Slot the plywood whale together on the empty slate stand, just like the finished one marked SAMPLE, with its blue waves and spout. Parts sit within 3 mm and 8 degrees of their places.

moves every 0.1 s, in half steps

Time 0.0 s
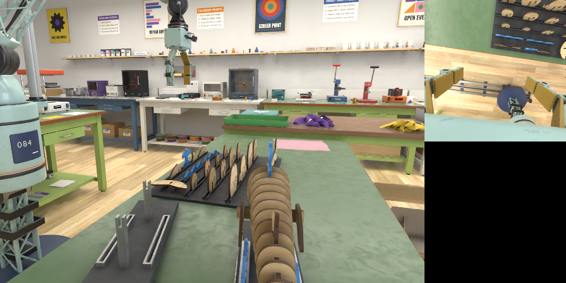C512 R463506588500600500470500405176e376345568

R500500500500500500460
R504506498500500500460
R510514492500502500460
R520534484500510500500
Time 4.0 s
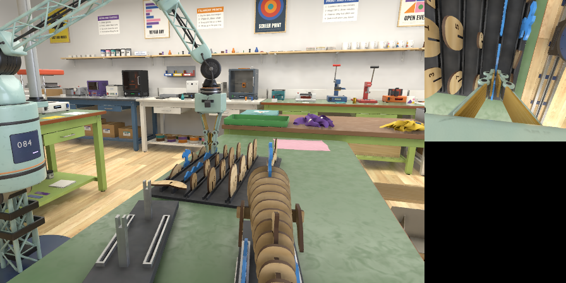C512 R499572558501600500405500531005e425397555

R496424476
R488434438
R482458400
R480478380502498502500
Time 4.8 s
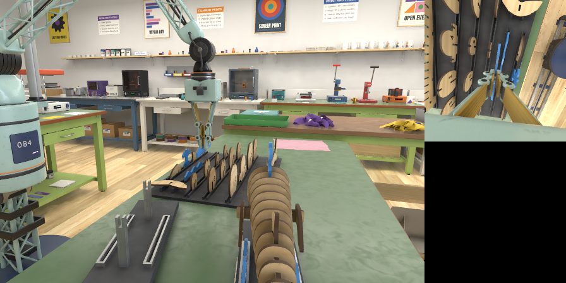C512 R492559517501600502403500525005e417385529

R480500372496494500500
R480500374496494502500
R478500374498492500500
R478500372498492500500
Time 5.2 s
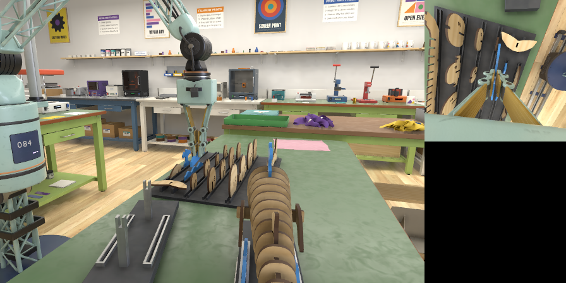C512 R488559490500600502402500520005e413385512

R478500372496492500500
R478500372496492500500
R478500374496494500500
R478502372496494500500
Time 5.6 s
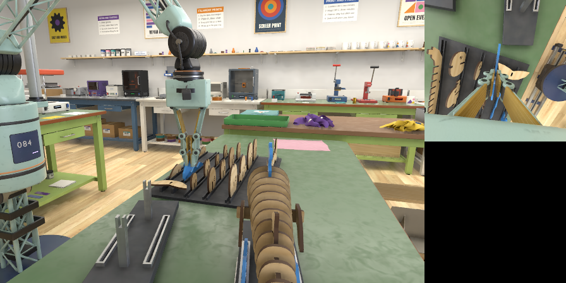C512 R483559463500600501401500515005e409387496

R478502372496492500500
R478500372498492500500
R478500372498494500500
R478502374496494500500
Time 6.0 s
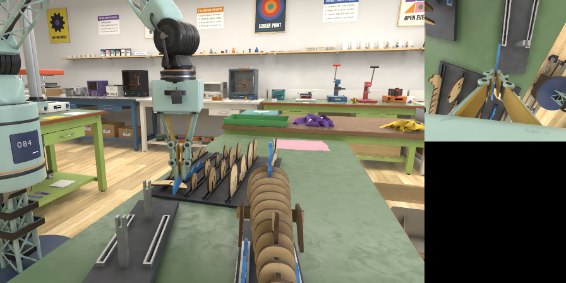C512 R478559436500600502400500509005e405392479

R478502374496492500500
R480500372496494500500
R480506374496496500500
R480514380496496498500
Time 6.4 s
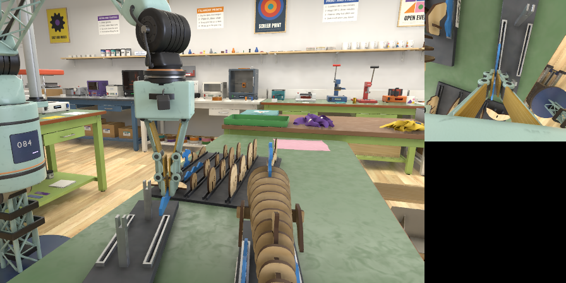C512 R474560409499600502400499505005e401400464

R482524396
R486534416
R492540446
R496540472
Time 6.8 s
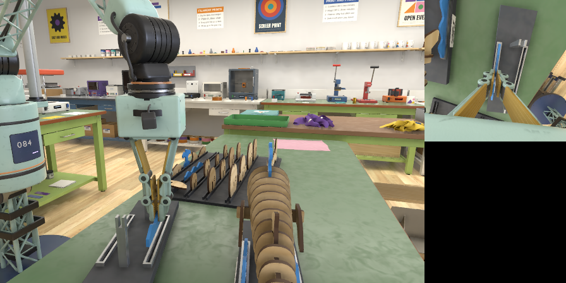C512 R471567393500600502400500504005e398410453

R500532492496500500500
R502522500
R502512502
hold
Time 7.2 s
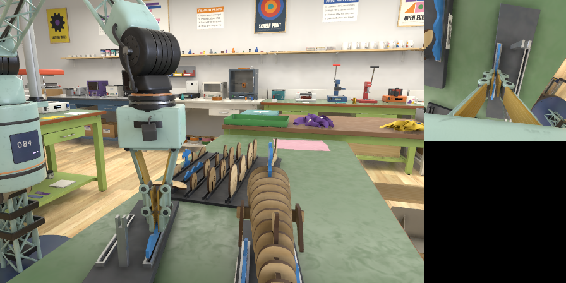C512 R471571393500600500400500504005e400413452

hold
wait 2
R500502500
R500504500500500504500
R500506500
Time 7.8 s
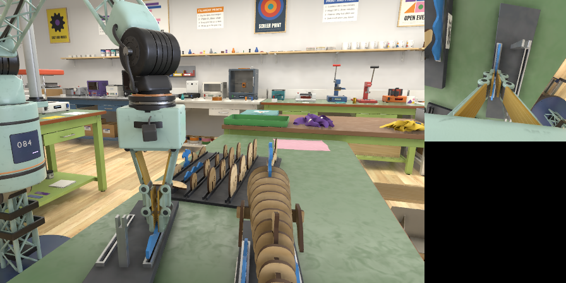C512 R471571393499600500400499504005e400414452

R500508502
R500510500
R500510500
R500510500
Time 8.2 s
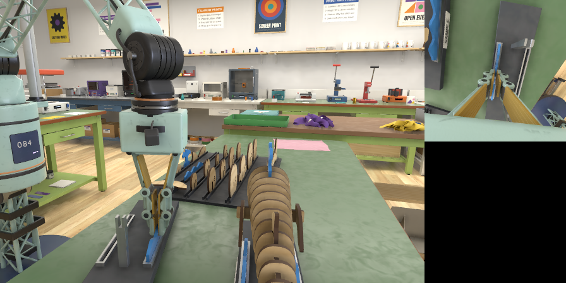C512 R471573393498600500400498504005e401416452

R500510500
R500508500
hold
hold
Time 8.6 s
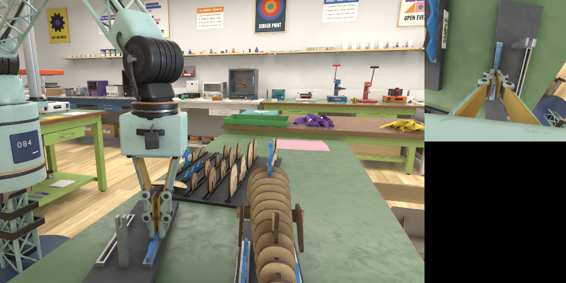C512 R471575393498600500400498504005e401417452

R500502500
R500500500
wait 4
R500500500500500500510
hold
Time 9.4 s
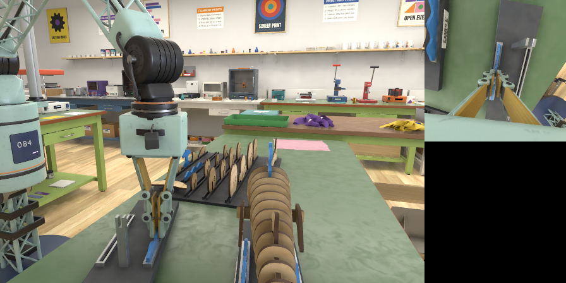C512 R471575393498600500400498504005e401417452

hold
hold
R500496500
R500484500
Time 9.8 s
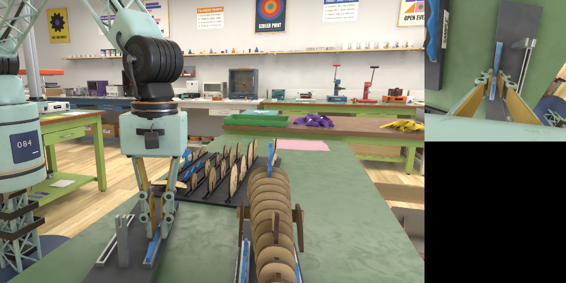C512 R471574393498600500400498504016e401416452

R500470500
R502456502
R504440508
R504418524
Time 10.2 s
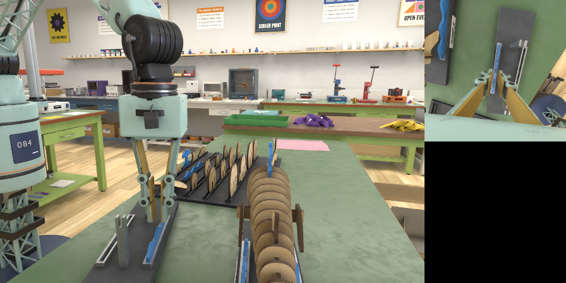C512 R471564394499600500400499504016e399410454

R506412552502500502506
R510430588502502502500
R514462614500506502500
R514488630500508502500
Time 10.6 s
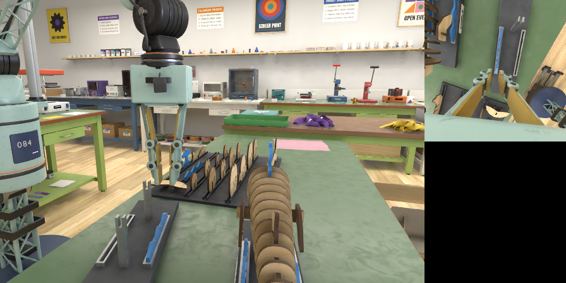C512 R474551414499600499400499507022e398395465

R514506632502510502500
R514520630504510502500
R514522632504510500500
R514520632502510500500
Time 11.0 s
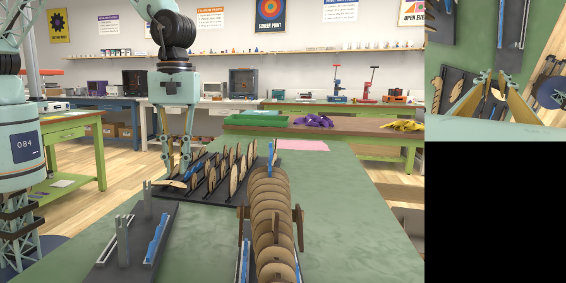C512 R476555441499600499401500514022e403388481

R514518632502512500500
R514520630504512500500
R512522630504512500500
R514520632504510500500
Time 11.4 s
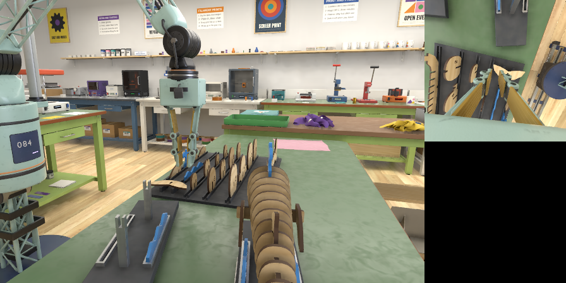C512 R479559469500600499403500523022e408385496

R514520632504510500500
R514520630504510500500
R512522624504508500500
R512522614502506500500
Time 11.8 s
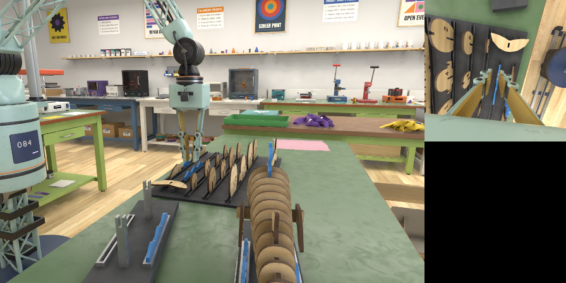C512 R482563496500600499404500529022e413384512

R510524596502504500500
R508524574
R504524548
R502524522
